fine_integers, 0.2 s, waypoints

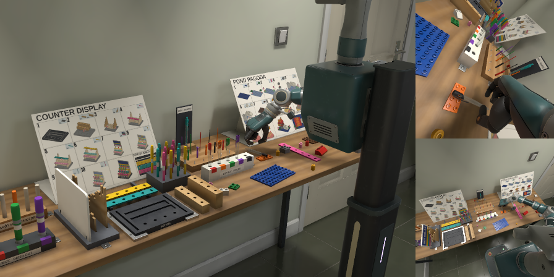R 559 -182 41, 15 -5 -99, 26 97 -1, 10, tips 18 29 107, 17 65 108, 7 43 74, -10 40 66, -22 39 60. Base. Camera -709 1152 785, 71 -60 -37, -64 -77 4
55872,-18245,4140,3845,29560,-420,1031,1762,2887,10655,1742,6526,10795,650,4310,7437,-969,4048,6601,-2151,3921,5956,0,0,0

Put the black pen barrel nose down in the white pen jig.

56084,-18276,3670,1426,27614,-132,1045,1796,2924,10651,1762,6572,10790,648,4318,7456,-970,4054,6603,-2078,3876,5952,3,-1,-1
